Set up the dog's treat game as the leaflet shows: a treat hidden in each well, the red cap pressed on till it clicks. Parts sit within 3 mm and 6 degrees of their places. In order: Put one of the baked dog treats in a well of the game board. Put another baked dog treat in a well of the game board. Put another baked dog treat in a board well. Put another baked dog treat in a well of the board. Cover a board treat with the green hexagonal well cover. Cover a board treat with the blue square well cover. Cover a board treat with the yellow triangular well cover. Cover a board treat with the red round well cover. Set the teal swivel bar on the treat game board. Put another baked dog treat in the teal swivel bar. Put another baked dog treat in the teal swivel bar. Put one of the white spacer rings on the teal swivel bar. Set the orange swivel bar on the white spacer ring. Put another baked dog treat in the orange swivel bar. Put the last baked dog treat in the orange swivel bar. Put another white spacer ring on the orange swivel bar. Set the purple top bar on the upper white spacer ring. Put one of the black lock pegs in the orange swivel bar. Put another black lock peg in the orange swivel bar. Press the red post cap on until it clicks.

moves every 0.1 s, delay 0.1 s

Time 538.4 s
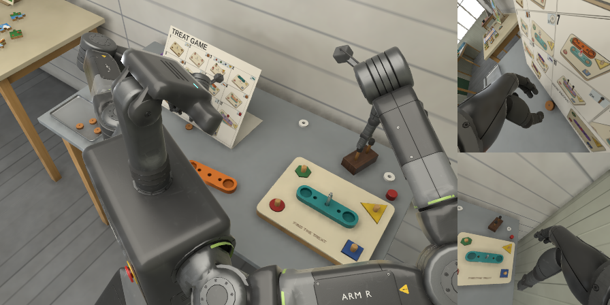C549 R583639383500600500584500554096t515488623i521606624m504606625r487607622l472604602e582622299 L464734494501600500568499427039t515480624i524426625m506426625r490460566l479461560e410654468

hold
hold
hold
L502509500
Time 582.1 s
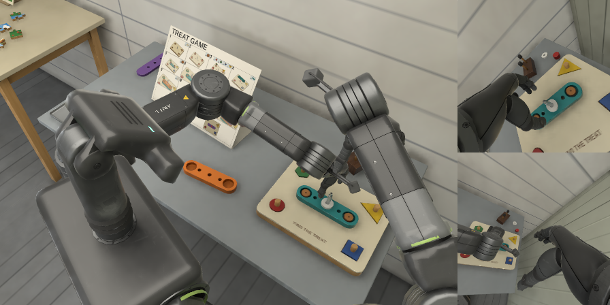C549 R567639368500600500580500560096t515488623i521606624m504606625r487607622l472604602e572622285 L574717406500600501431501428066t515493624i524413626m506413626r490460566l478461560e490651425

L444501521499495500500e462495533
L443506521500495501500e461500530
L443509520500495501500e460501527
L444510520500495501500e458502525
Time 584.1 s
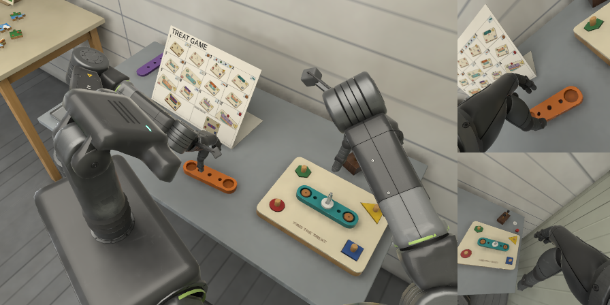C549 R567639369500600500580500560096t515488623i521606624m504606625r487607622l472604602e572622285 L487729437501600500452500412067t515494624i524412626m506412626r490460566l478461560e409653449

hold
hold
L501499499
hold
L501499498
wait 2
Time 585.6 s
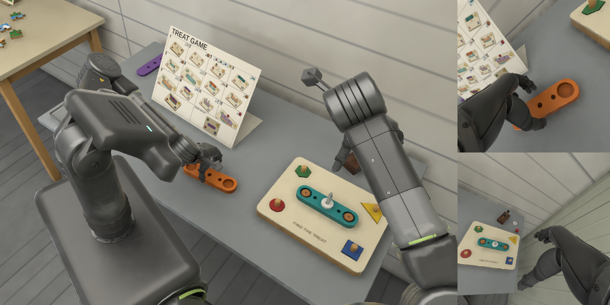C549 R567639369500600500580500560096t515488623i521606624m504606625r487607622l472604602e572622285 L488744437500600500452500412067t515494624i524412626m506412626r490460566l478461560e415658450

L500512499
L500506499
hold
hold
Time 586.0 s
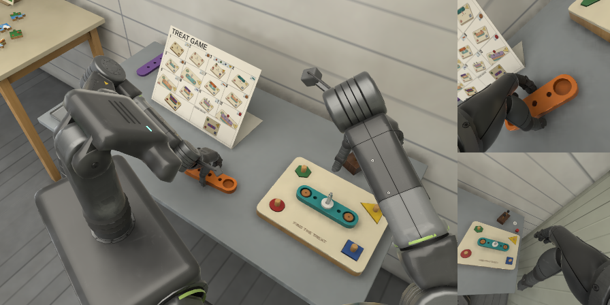C549 R567639369500600500580500560096t515488623i521606624m504606625r487607622l472604602e572622285 L488749437501600500452500412067t515494624i524412626m506412626r490460566l478461560e417661451

Lt500496500i500502500m500503500
Lt500491500i500507500m500509500
Lt500487500i500511500m500512500
Lt500489500i500511500m500512500
Lt500502500i500505500m500502500
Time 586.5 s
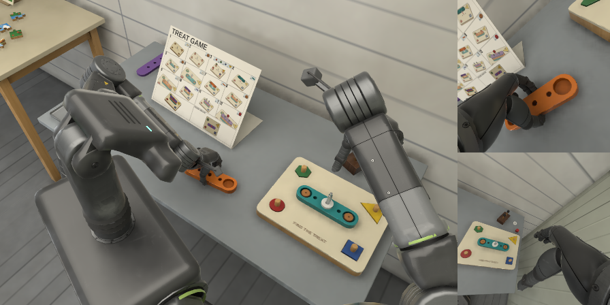C549 R567639369500600500580500560096t515488623i521606624m504606625r487607622l472604602e572622285 L488749437501600500452500412051t515486625i524420626m506420626r490460566l478461560e417661451

Lt500497500i499501500m500503499
Lt501486498i499504499m500506497r500500498l500500498
Lt501476496i499508499m500510497r500500497l501500497
Lt501475495i499510498m500511497
Lt501475495i499512498m500513497r500500497l501499497
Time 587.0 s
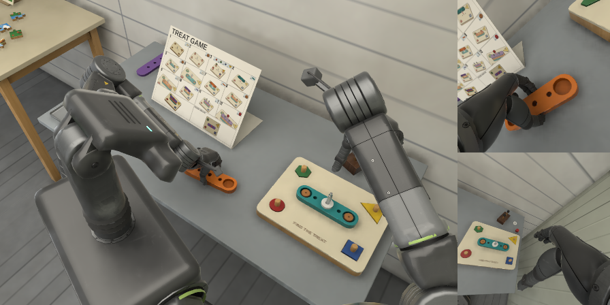C549 R567639369500600500580500560096t515488623i521606624m504606625r487607622l472604602e572622285 L488749437501600500452500412049t515486624i524421626m506421625r490460564l478460558e417661451

Lr500500497
Ll500500498
Lr500500497l500500498
hold
L500494499m499513497r500499497l500499498
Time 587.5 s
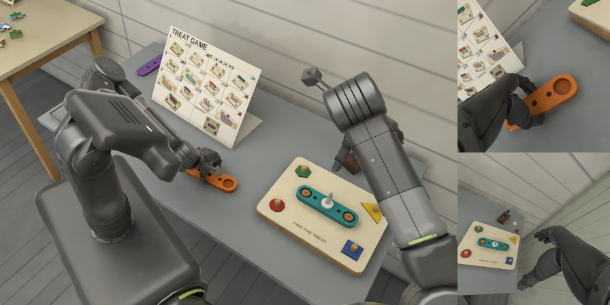C549 R567639369500600500580500560096t515488623i521606624m504606625r487607622l472604602e572622285 L488749437501600500452500412049t515485624i524422625m507422625r490460560l479460555e417661451

L500486499
L506478497t502476495r500499498l500499498
L517471492500501500500e514488502
L531469487
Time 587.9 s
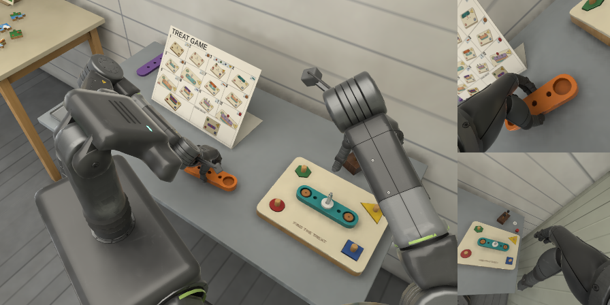C549 R567639369500600500580500560096t515488623i521606624m504606625r487607622l472604602e572622285 L488744437501600500452500412049t515485624i524422625m506422625r490459558l478459552e415659451

L542471483500502501500r500499499l500500499
L549475481500502501500
L552477480501502500500e556493497
L551479480501502500500r499499499e554491494
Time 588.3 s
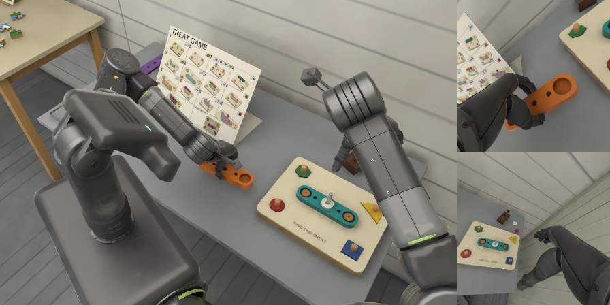C549 R567639369500600500580500560096t515488623i521606624m504606625r487607622l472604602e572622285 L504733431500600500450500413048t515485624i524422625m506422625r490458556l478459551e431656452

L551479480500502500500e553490490
L552479480500502500500e550493487
L552480479500502499500e547493485
L551480479500502499500e545494482
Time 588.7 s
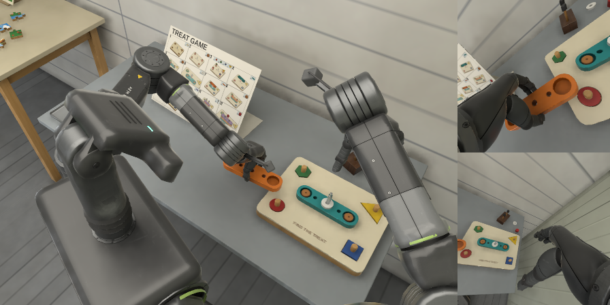C549 R567639369500600500580500560096t515488623i521606624m504606625r487607622l472604602e572622285 L525726424500600500448500415048t515485624i524422625m506422625r490457556l478459551e452652449

L550480480500502499500e544492479
L550480481500502500500
L552480480500502500500
L551480480500502499500
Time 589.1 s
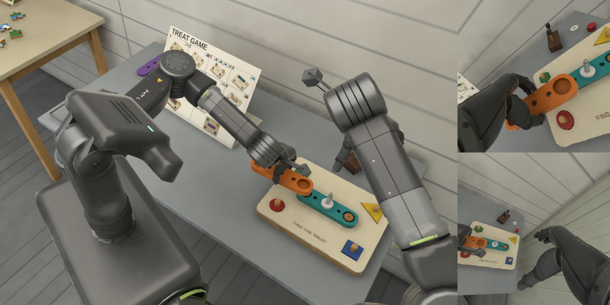C549 R567639369500600500580500560096t515488623i521606624m504606625r487607622l472604602e572622285 L546718416500600500446500416048t515485624i524422625m506422625r490457556l478459551e470649441

L551480480500502499500e537494470
L549483481500502499500e535495468
L548486482501502499500e533498466
L539495485e528504469
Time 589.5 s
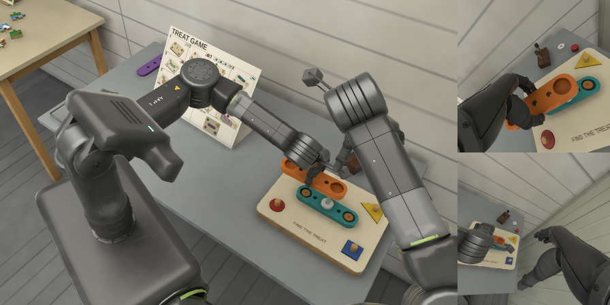C549 R567639369500600500580500560096t515488623i521606624m504606625r487607622l472604602e572621285 L567711409500600500443499418048t515485624i524422625m506422625r490457556l478459551e485647429

L526504490500501499500e520506477
L512508495e510507488
L503505499
Lt500476495r500499500
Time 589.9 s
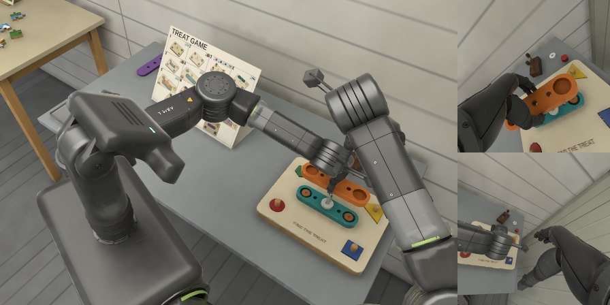C549 R568639368500600500580500560096t515488623i521606624m504606625r487607622l472604602e572622285 L579712404500600500442500418048t515485624i524422625m506422625r490457556l478459551e494649420

hold
hold
hold
hold
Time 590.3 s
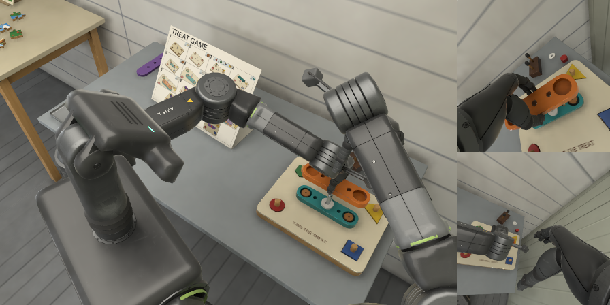C549 R567639368500600500580500560096t515488623i521606624m504606625r487607622l472604602e572622285 L579712404500600500442500418048t515485624i524422625m506422625r490457556l478459551e494650419

L498498501
hold
L498498501
hold
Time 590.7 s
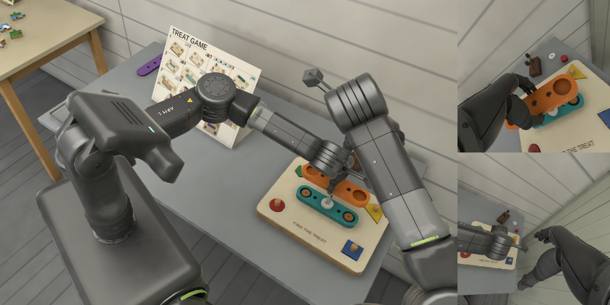C549 R567639368500600500580500560096t515488623i521606624m504606625r487607622l472604602e572622285 L579712404500600500442500418048t514485624i524422625m506422625r490457556l478459551e494650420

hold
L498509500
L498518501
L498521500
L499516500
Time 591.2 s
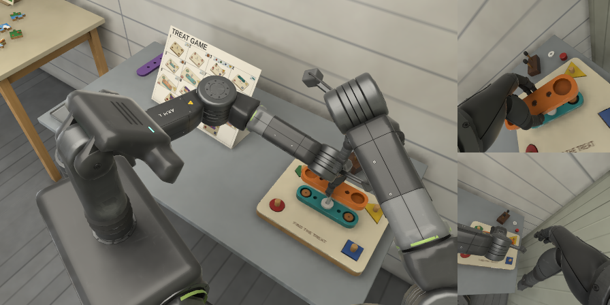C549 R567639368500600500580500560096t515488623i521606624m504606625r487607622l472604602e572622285 L579717405500600500442500418048t514485624i524422625m506422625r490457556l478459551e494652420

L499512500
L498511501
L498510501
L498512500t502476495
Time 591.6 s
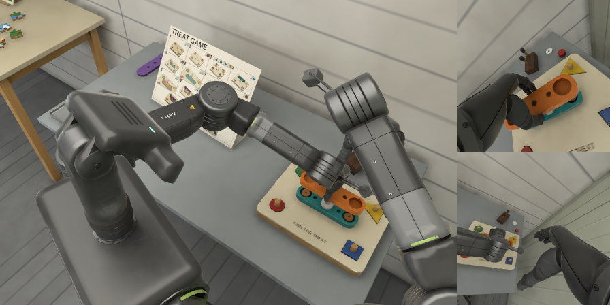C549 R567639368500600500580500560096t515488623i521606624m504606625r487607622l472604602e572622285 L579723404500600500442500418048t514485624i524422625m506422625r490457556l478459551e494656419

L499517500
L499522500e504511494
L499519500
L498513500
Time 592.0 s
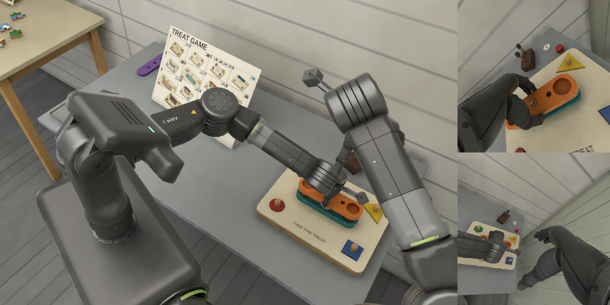C549 R567639368500600500580500560096t515488623i521606624m504606625r487607622l472604602e572622285 L579730405500600500442500418049t515485624i524422625m506422625r490457556l478459551e495659418

L498506500
hold
hold
hold
L499499500
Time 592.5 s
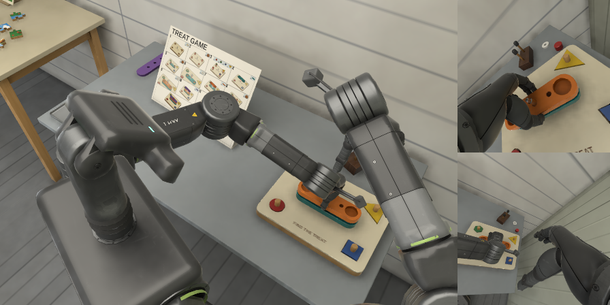C549 R567639368500600500580500560096t515488623i521606624m504606625r487607622l472604602e572622285 L579733404500600500442500418048t515485624i524422625m506422625r490457556l478459551e495661417

L499500500500501500500
hold
Lt502482497i500509499m500510498
Lt500494500i500503500m500503500
Lt500501500i500499500m500499500
Lt500501500i500499500m500499500
Lt500501500i500498500m500498500
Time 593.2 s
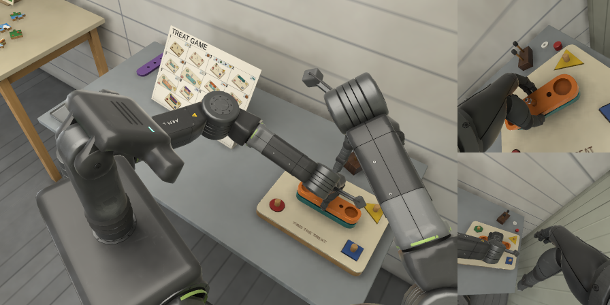C549 R567639368500600500580500560096t515488623i521606624m504606625r487607622l472604602e572622285 L579734404500600500441500419052t515487625i524420625m506420626r490457556l478459551e495662417

Lt500502500i500498500m500498500
Lt500505500i500494500m500495500r500501501l500501501
Li500495500r500500503
Lt500503500i500497500r500501505l501502505
Lr500503505l501501504
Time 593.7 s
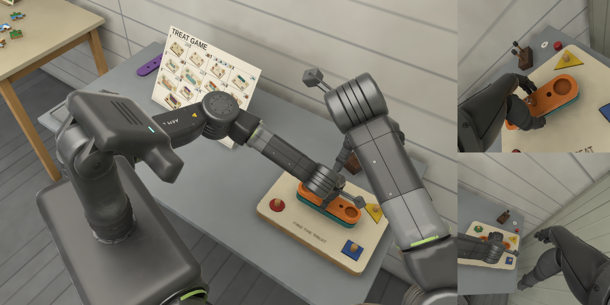C549 R567639368500600500580500560096t515488623i521606624m504606625r487607622l472604602e572622285 L579734404500600500441500419062t515492624i524415625m506415626r490457558l478460552e495662417

Lr500502506l501502504
Ll501500504
Lr500499503
Lr500500502l500500503
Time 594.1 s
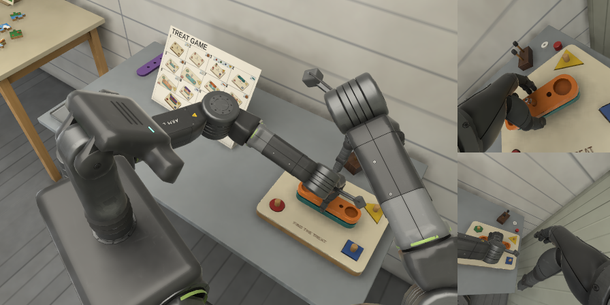C549 R567639368500600500580500560096t515488623i521606624m504606625r487607622l472604602e572622285 L579734404500600500441500419063t515492624i524415625m506415626r490460564l479461558e495662417

hold
Ll500500501
L498493501t500501500i500498500m500498500
L498481501
L496466502500499500500t500494500i500506500m500506500
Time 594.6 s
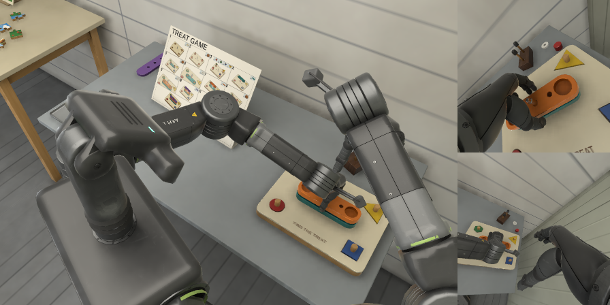C549 R567639368500600500580500560096t515488623i521606624m504606625r487607622l472604602e572622285 L579732405500600500441500419064t515493624i524414626m506414626r490460566l478461560e495661417

L492455503t500489500i500512500m500512500e495474510
L479458508500497500500t500488500e488473518
L462473515500494500500t500496500i500501500m500502499e477480528
L448490522500492500500t501489498i499504499m500505498r500500498l500500498e469490534
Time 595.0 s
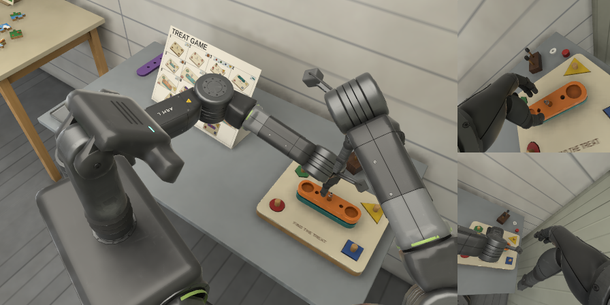C549 R567639368500600500580500560096t515488623i521606624m504606625r487607622l472604602e572622285 L574717406500600500444501417043t515482625i524424626m506424626r490460566l478461560e492652422

L443498525500491500500t500498500i500502500m500502500r500500501l501500500e465495534
L443502524500491501500t500495499i500505499m500504499r501500500l501500500e464498531
L444504523499490501500t500503501i500501501m500500501r500500501e463499528
L444505523499490501500e461500526
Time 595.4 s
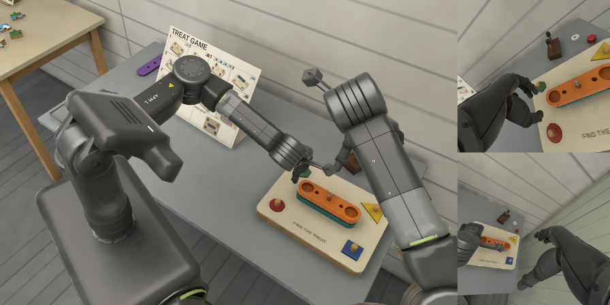C549 R567639369500600500580500560096t515488623i521606624m504606625r487607622l472604602e572622285 L552716416501600501454501411036t515478624i524427625m506427625r490460566l479461559e478649435

L444505523500491501500e459500524
L444505523500491501500t500501500e457502522
L444505523500491501500i500500499e455501520
L444505523500491501500e454501517
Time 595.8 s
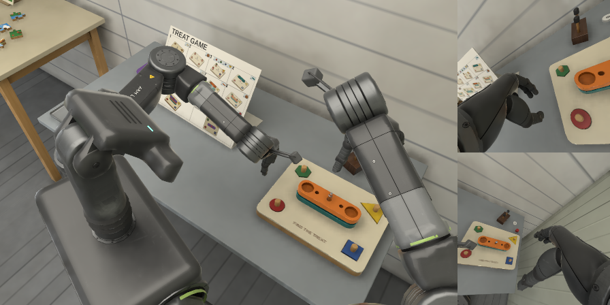C549 R567639369500600500580500560096t515488623i521606624m504606625r487607622l472604602e572622285 L530718425501600500466500406039t515480625i523426626m506426625r490460566l479461559e461649445

L444505523500491500500e451502514
L445504523500491500500e449503511
L445504522500491501500e448502508
L445505522500491501500e445502505
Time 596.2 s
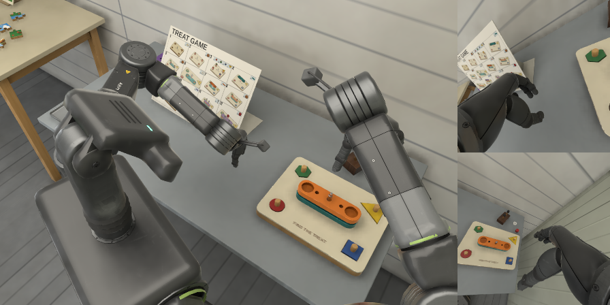C549 R567639369500600500580500560096t515488623i521606624m504606625r487607622l472604602e572622285 L507720434501600500478500402039t515480624i523427625m506426625r490460566l479461559e441650451

L446504522500491500500
L445504522500491500500
L445503522500491501500
L445504522500491501500
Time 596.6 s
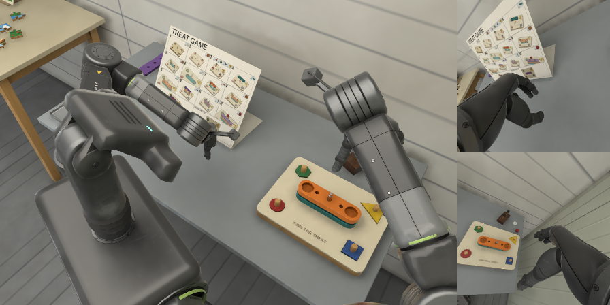C549 R567639369500600500580500560096t515488623i521606624m504606625r487607622l472604602e572622285 L485722443501600500490500400039t515480624i523426625m506426625r490460566l479461559e418651451

L446504522500491500500
L446504522500491500500
L446503522501491500500
L445503522501490501500
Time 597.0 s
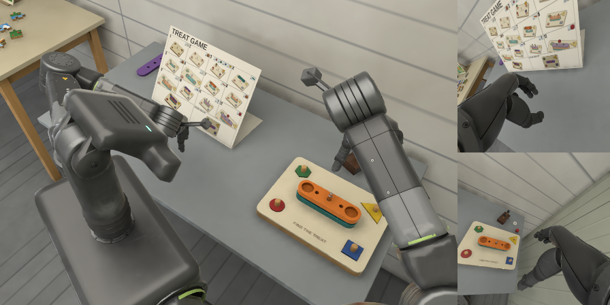C549 R567639369500600500580500560096t515488623i521606624m504606625r487607622l472604602e572622285 L463724452501600500503500400039t515480624i523426625m506426625r490460566l479461559e392653443

L446504522500491501500
Re500500500 L447504522500491500500e454504461
L446504523500491500500e457505459
L447503522501491500500e464504460
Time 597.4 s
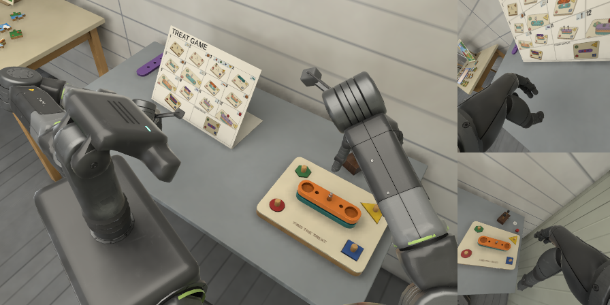C549 R567639369500600500580500560096t515488623i521606624m504606625r487607622l472604602e572622285 L441726461500600500516500401039t515480624i523426625m506426625r490460566l479461559e372654429

L446503522501491500500e471501462
L446503522500491500500e477499466
L446504523500491500500e480498469
L447504523500491500500e485498474
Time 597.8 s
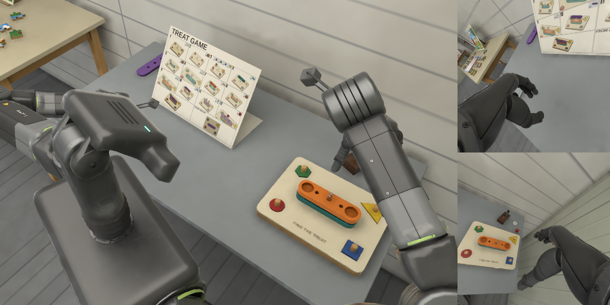C549 R567638369500600500580500560096t515488623i521606624m504606625r487607622l472604602e572622285 L419728470500600500528500404039t515480624i523426625m506426625r490460566l479461559e359655413

L446504523501490501500e488499478
L446503523501490501500e491499482
L447503522500491500500e493500485
L446504522500491500500
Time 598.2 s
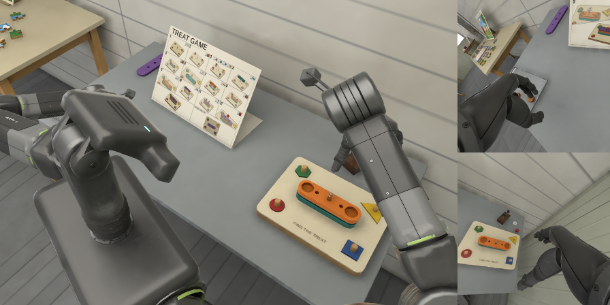C549 R567638369500600500580500560096t515488623i521606624m504606625r487607622l472604602e572622285 L397730479500600500540500408039t515480624i523426625m506426625r490460566l479461559e354654404

L446504523500491500500
L448503522501491501500
L450503522501492501500e500502500
L458502518501493501500
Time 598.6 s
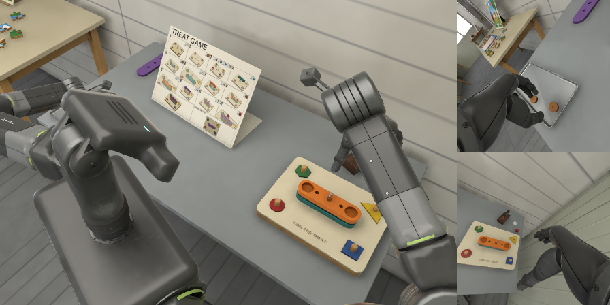C549 R566638369500600500580500560096t515488623i521606624m504606625r487607622l472604602e572622285 L375732488500600500551500414039t515480624i523426625m506426625r490460566l479461559e353653401

L468501514500494500500
L481500508
hold
L499499500
